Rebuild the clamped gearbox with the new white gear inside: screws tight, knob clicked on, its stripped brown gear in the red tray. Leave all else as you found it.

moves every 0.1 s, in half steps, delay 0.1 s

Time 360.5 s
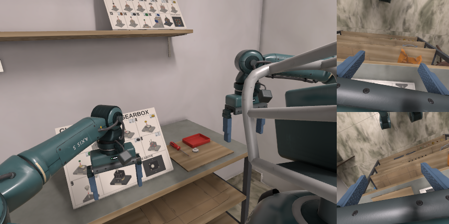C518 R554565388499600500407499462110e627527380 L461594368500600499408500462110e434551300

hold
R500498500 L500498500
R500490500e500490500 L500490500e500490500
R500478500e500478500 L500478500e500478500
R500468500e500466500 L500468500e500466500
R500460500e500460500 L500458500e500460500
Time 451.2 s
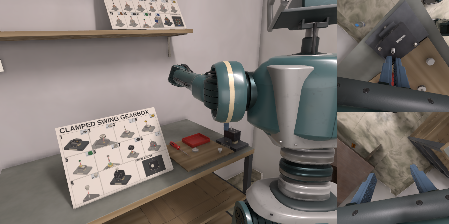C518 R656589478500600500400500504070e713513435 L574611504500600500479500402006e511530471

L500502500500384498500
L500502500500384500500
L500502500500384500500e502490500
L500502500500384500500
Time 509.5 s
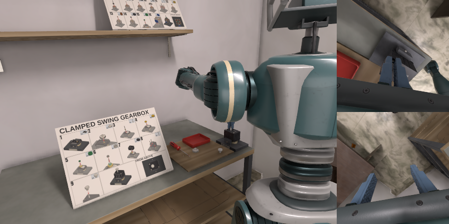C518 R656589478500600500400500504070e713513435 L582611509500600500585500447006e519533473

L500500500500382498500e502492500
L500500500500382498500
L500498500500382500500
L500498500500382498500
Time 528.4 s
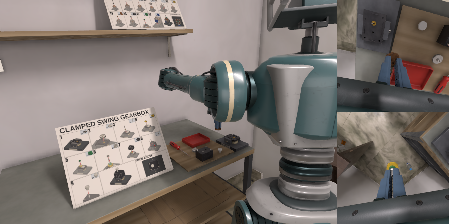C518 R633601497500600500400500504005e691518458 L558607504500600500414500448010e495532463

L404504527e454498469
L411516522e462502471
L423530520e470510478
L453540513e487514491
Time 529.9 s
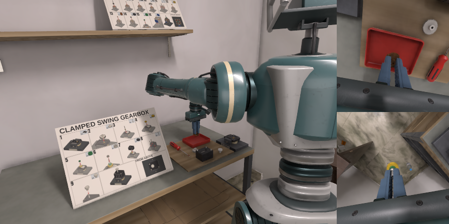C518 R633600497500600500400500504005e690517458 L534618510500600500414500448010e488536458

L500544500
L500524500
hold
hold
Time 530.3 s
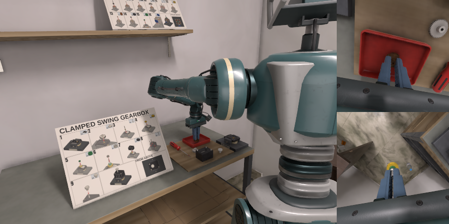C518 R633601497500600500400500504005e690517458 L534626510500600500414500448010e489539458

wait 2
L500504500
L500508500
L500512500
L500512502
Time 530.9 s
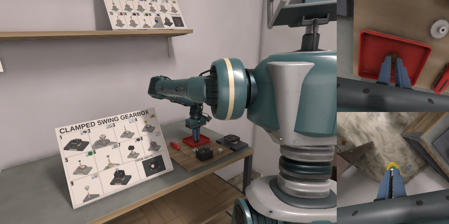C518 R633601497500600500400500504005e690517458 L534626510500600500414500448010e490539459

L500512502
L500500500
hold
hold
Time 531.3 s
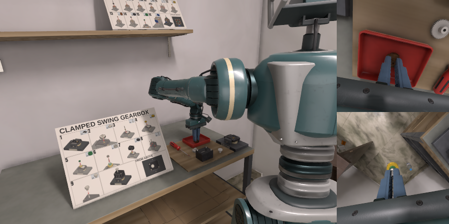C518 R633601497500600500400500504005e690517458 L534627510500600500414500448010e490540459

hold
hold
hold
L500500500500500500518
hold
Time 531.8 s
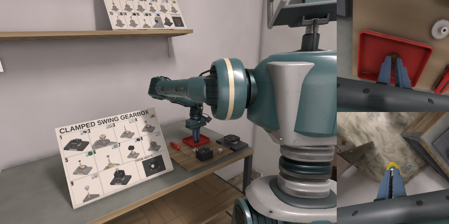C518 R633601497500600500400500504005e690517458 L534627510500600500414500448010e490540459

hold
hold
hold
hold
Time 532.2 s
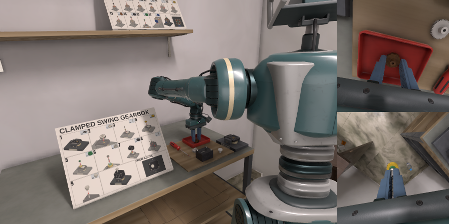C518 R633601497500600500400500504005e690517458 L534627510500600500414500448028e490540459

L500486500
L500462500
L497442484500500500503
L491432455
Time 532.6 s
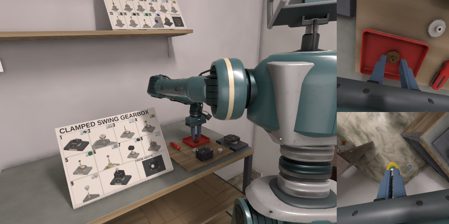C518 R633601497500600500400500504005e690517458 L534622510500600500414500448028e489538458

L485444425
L479472403
L479496405
L484502423
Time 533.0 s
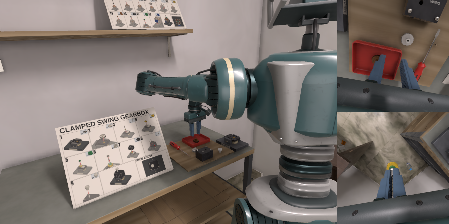C518 R633601497500600500400500504005e690517458 L531613493500600500414500448031e479533449

L493500452500502500500
L496500478
hold
hold
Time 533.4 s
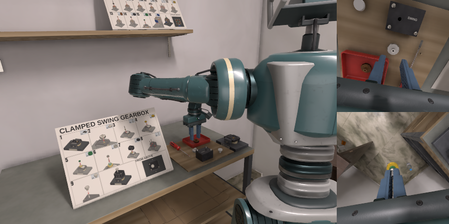C518 R633601497500600500400500504005e690517458 L529613485500600501414501449031e473533441

hold
hold
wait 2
L500518500
L502538498e509508511
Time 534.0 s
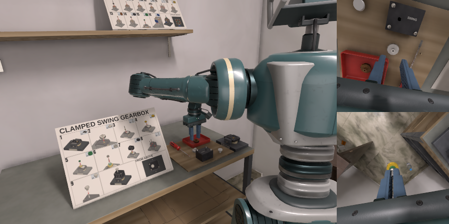C518 R633601497500600500400500504005e690517458 L529614485500600501414500449031e473533442

L500552498e511514513
L500556502e513518515
L500552500
L500542500
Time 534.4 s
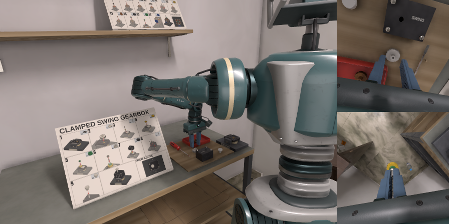C518 R633601497500600500400500504005e690517458 L529625485500600500414500449031e475537444

L500522500
hold
L500500500
L500500498500500500469
hold
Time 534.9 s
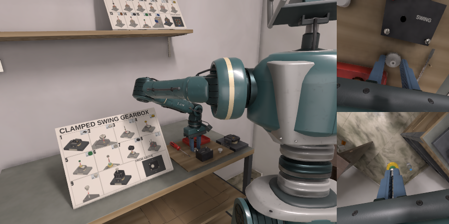C518 R633601497500600500400500504005e690517458 L529628485500600500414500449031e476538445

L500500500
hold
hold
hold
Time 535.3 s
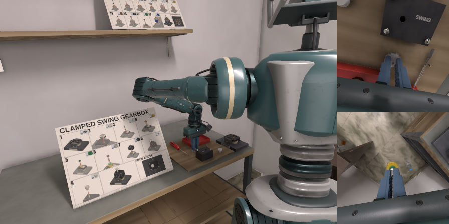C518 R633601497500600500400500504005e690517458 L529628485500600500414500449010e476538445

hold
hold
L500480500
L502456500
L512432503
